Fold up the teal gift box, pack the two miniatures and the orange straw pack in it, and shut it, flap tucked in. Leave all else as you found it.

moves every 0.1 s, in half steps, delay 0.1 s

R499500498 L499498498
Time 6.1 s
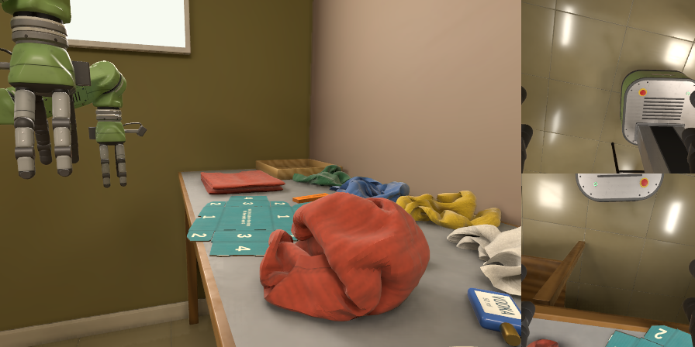C509 R427515360500600500455500589126t518426647i518574647m482574647r482426647e388479300 L402537457500600500545500411126t518574647i518426647m482426647r482574647e353494401

R508504506500494500500t500506500i500494500m500494500r500506500 L510500497500506500500
R521512519500484500500t500512500i500489500m500489500r500511500 L526502494500518500500
R540524534500472500500t500511500i500489500m500489500r500511500e528522542 L548506488500532500500e508500506
R557534549500460500500t500509499i500489499m500489499r500511499 L571508484500544500500
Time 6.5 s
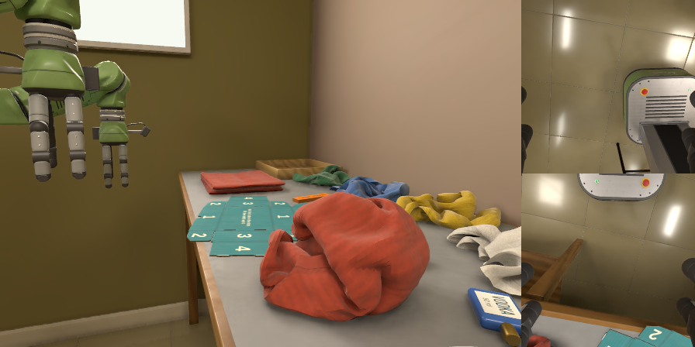C509 R430517363500600500448500585114t518435647i518565647m482565647r482435647e389480302 L406538456500600500537500407126t518574647i518426647m482426647r482574647e354494402

R564538553500454500500t500506500i500489500m500489500r500511500 L585510480500552500500
R563536552502452499500t500505500i500489500m500489500r500511500 L591508477499556498500
R554532536502450499500t500506500i500488500m500488500r500512500 L590506470499558498500
R543526516502448499500t500507500i500489500m500489500r500511500 L589502463499558498500
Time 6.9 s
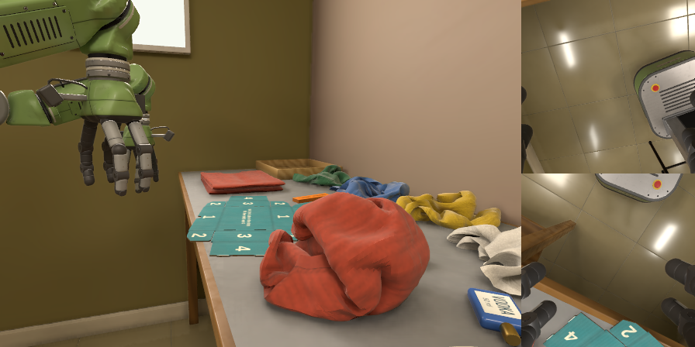C509 R444525374499600499423500563093t518443647i518553647m482553647r482447647e398484315 L424540452499600500499500400126t518574647i518426647m482426647r482574647e363493406

R531520497503446497500t500508500i500489500m500489500r500511500e510496505 L587498454499556498500
R522514486503444497500t500508500i500488500m500488500r500512500 L588496449499556498500
R516512479502444499500t500508500i500488500m500488500r500512500 L587494445500558497500
R515512474500442500500t500509500i500488500m500488500r500512500 L587492442500558497500
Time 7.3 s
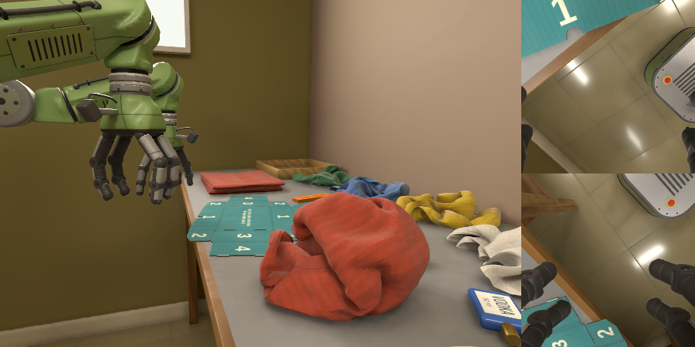C509 R450529374500600499404500527070t518453647i518539647m482539647r482461647e401484317 L443540443499600499458499409126t518574647i518426647m482426647r482574647e375492408

R511512470500442500500t500509500i500488500m500488500r500512500 L586490437500556497500
R507510468502444499500t500511500i500489500m500489500r500511500 L582488433499556498500
R503510466502446499500t500512500i500494500m500494500r500506500 L574486426500556500500
R499508464500446500500t500512500i500496500m500496500r500504500 L570482422500556497500
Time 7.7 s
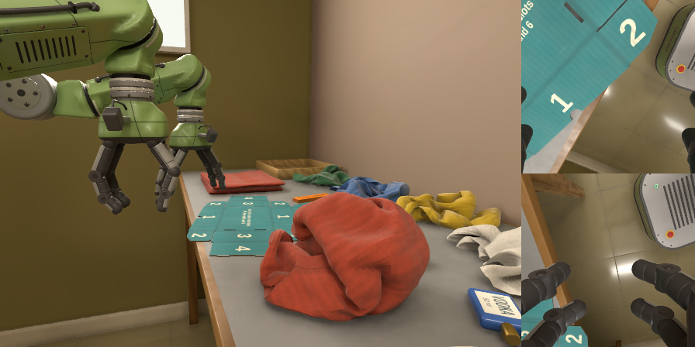C509 R453532368500600500401500486045t518464647i518526647m482526647r482474647e400483314 L462538430499600499424499435126t518574647i518426647m482426647r482574647e388488407

R498506470500454500500t500502499i500497499m500497499r500503499 L566480420500554497500
R498506476500466500500t500507498i500486496m500486496r500514496 L564480421500552497500
R498502486500480500500t500503500i500499500m500499500r500501500 L555484432499544498500
L542488448499534498500
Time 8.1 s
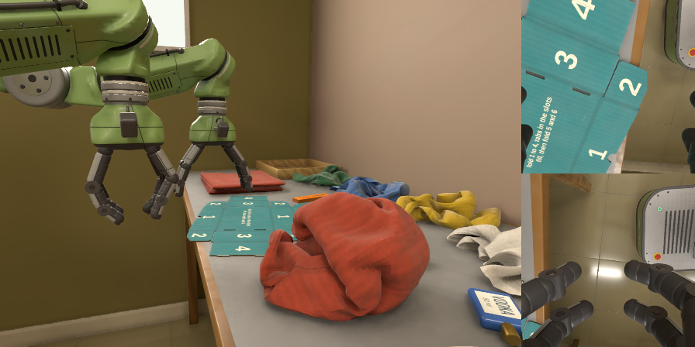C509 R453533362500600500410500457028t518473646i518518645m482518645r482482645e397482310 L476535413500600500405500469126t518574647i518426647m482426647r482574647e400483402

Ri500505502m500505502r500495502 L524492469499520498500
Rt500502501i500503501m500503501r500497501
Rt500502500 L497496500
L496498501500500500500
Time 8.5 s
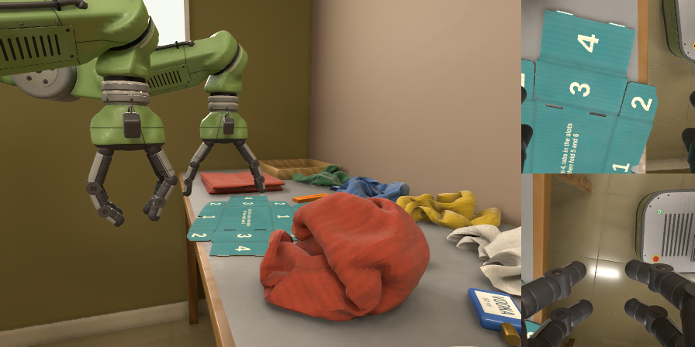C509 R453533362500600500411500455030t518476647i518522647m482522647r482478647e397482310 L481534407500600500402500482126t518574647i518426647m482426647r482574647e405479399

Re503518503 Le503520500
hold
hold
Le500510500
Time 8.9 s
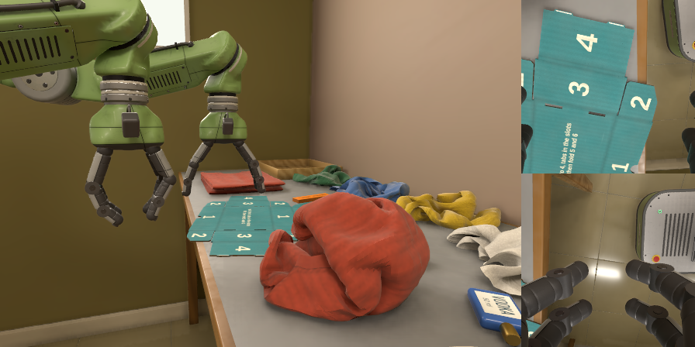C509 R453533362500600500411500455029t518477647i518522647m482522647r482478647e397484310 L481534407500600500402500482126t518574647i518426647m482426647r482574647e405481399

hold
hold
R494498500
hold
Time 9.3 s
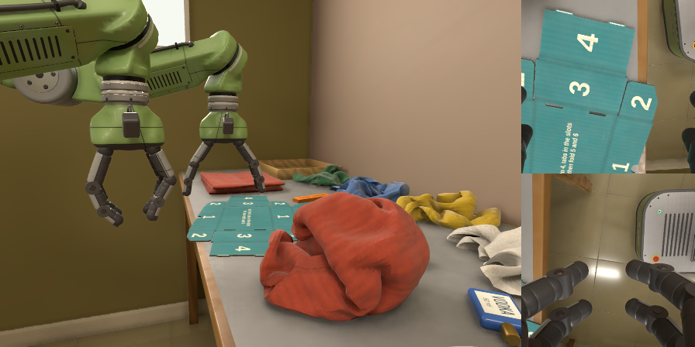C509 R453533362500600500411500455029t518477647i518522647m482522647r482478647e397484310 L481533407500600500402500482126t518574647i518426647m482426647r482574647e405482399

hold
hold
R497504500 L497504500
R497516500e501518502 L497514500e500520500
R497524500e501528502 L497524500e501532502
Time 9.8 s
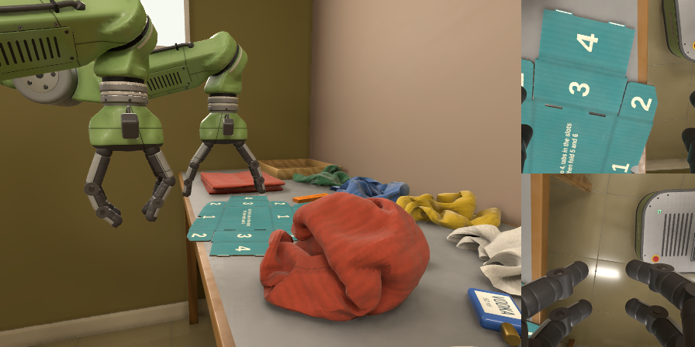C509 R453534362500600500411500455029t518477647i518522647m482522647r482478647e397484310 L481534407500600500402500482126t518574647i518426647m482426647r482574647e405482399

R497522500e501524502 L497522500e503526500
Re501510502 L500508500
hold
hold
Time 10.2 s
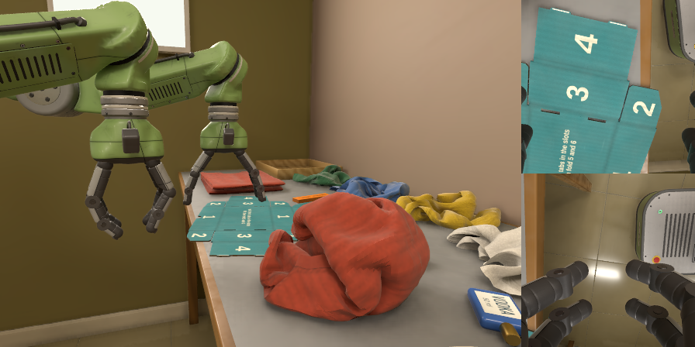C509 R453538362500600500411500455029t518477647i518522647m482522647r482478647e397489310 L481538407499600500402499482126t518574647i518426647m482426647r482574647e405487399

R497500500
B502503499
B506510496
B513519492
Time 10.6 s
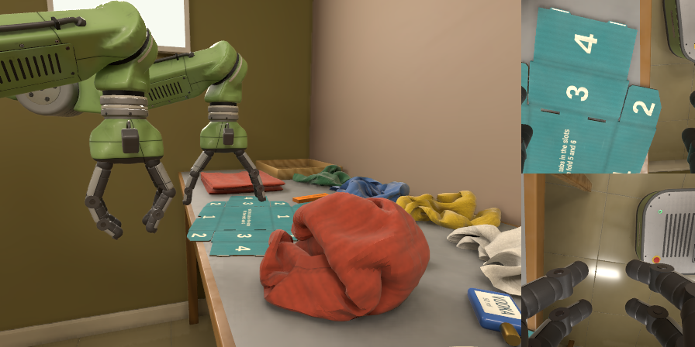C509 R453538362500600500411500455029t518477647i518522647m482522647r482478647e397489310 L481538407500600500402500482126t518574647i518426647m482426647r482574647e405487399

B520529488
B526538485
B530545483
B534550481
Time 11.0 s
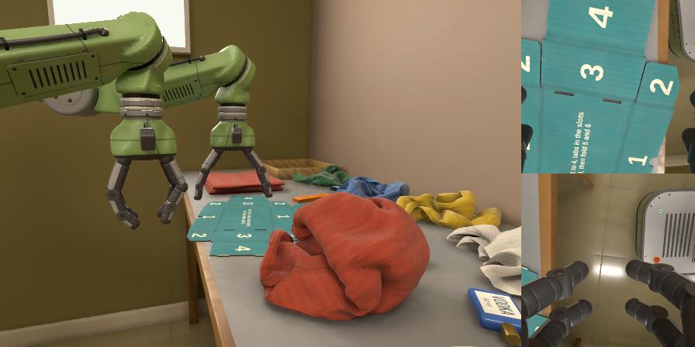C509 R455538374500600500409500459029t518477647i518522647m482522647r482478647e398489323 L486538418500600500401500486126t518574647i518426647m482426647r482574647e409487411

B536553479
B538555477
B537554478
B536553479
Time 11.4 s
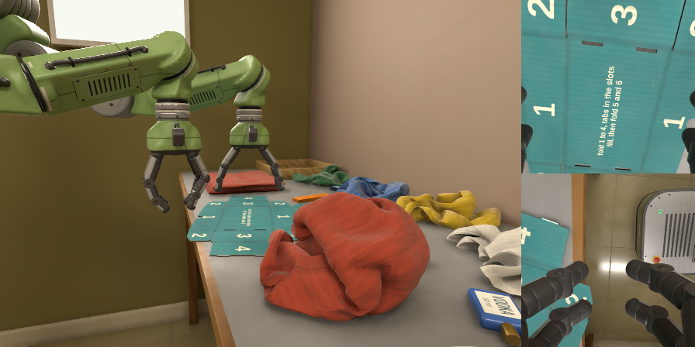C509 R461538395500600500406500465029t518477647i518522647m482522647r482478647e400489346 L495538438500600500400499492126t518574647i518426647m482426647r482574647e417486434

L497498500 B534549480
B530544482
B525537485
L496498495502500499500 B520530488
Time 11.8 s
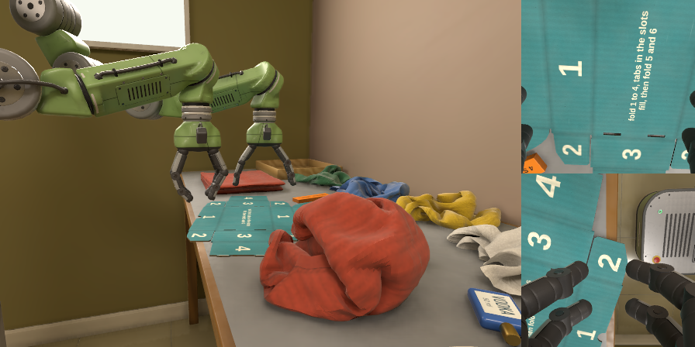C509 R468538414500600500405500470029t518477647i518522647m482522647r482478647e404489369 L504538454499600500400499498126t518574647i518426647m482426647r482574647e426487455

B514520492
R498498491 B507510496
hold
hold
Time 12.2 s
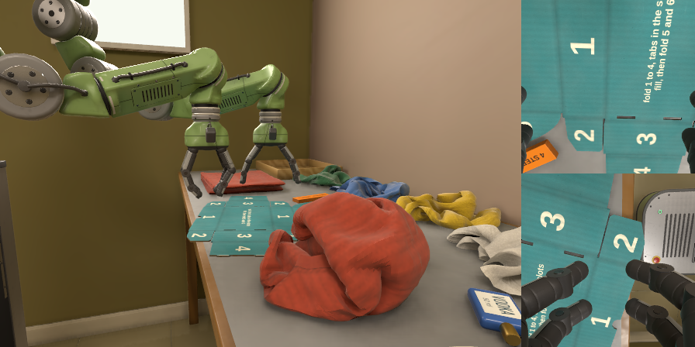C509 R471538420500600500404500472029t518477647i518522647m482522647r482478647e406489378 L507538460500600500400500500126t518574647i518426647m482426647r482574647e430487465

hold
hold
hold
hold
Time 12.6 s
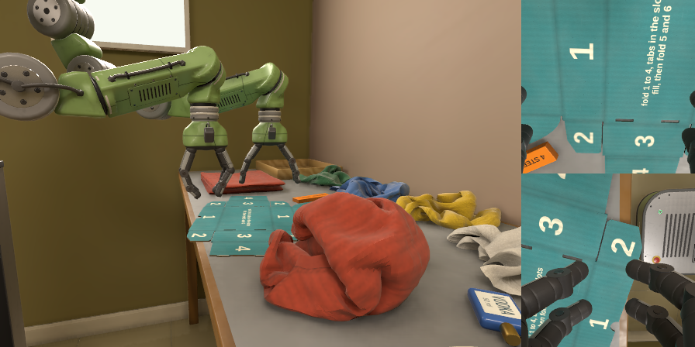C509 R470538419500600500404500472029t518477647i518522647m482522647r482478647e406489378 L507538459500600501400500500126t518574647i518426647m482426647r482574647e430487464

hold
hold
hold
R476506494504500489500 L497520497
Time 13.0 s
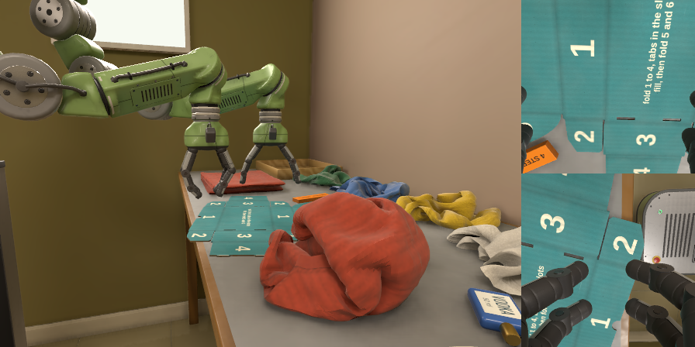C509 R471538419500600500404500472029t518477647i518522647m482522647r482478647e406489379 L507538459500600500400500500126t518574647i518426647m482426647r482574647e430487465

R455516491506500476500 L497544497
R435524485510500465500 L495570497
R422526482512500458500e389540400 L495580494e497512500
R416528482512500456500 L496572495
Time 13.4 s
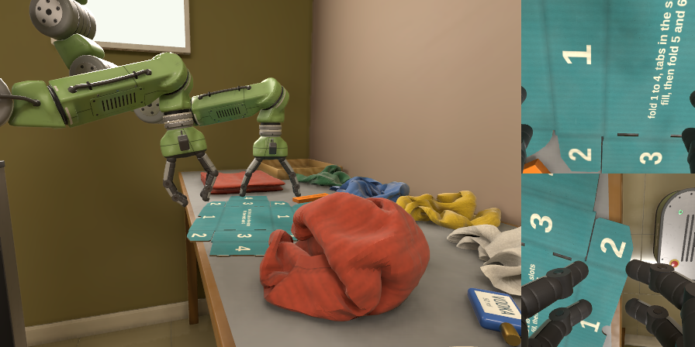C509 R461542417519598505406520473029t518477647i518522647m482522647r482478647e393494369 L507550459499600500400499500126t518574647i518426647m482426647r482574647e430489464

R418526481512500456500 L497552497
R426524484513500460500 L493530495
R433524486511500464500 L489516493
R444530490511500470500e544486428 L482508489e480524496
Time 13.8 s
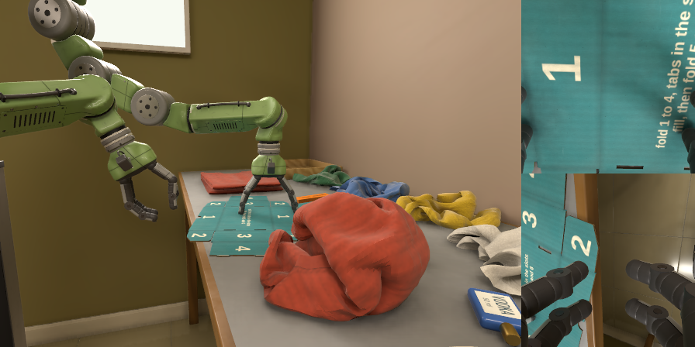C509 R445547413548587513417550475029t518477647i518522647m482522647r482478647e379495340 L506559458500600500400500500126t518574647i518426646m482426646r482574647e429491464

R454546495509500474500 L468506480
R463556500506502479500 L458506475
R478556505 L454506476500498500500
R490544506502500499500 L449506478500496500500
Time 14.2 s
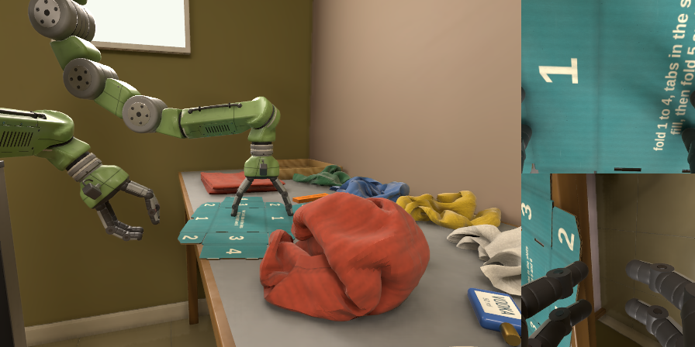C509 R438557412562577518427564479029t518477647i518522647m482522647r482478647e400494326 L500559453500600501400500500126t518574647i518425646m482425646r482574647e424496463

R494522505 L446506483500492500500i500502501
L444506490500488500500m500502501
Re494528492 L445506497500484500500
L447506506500480500500
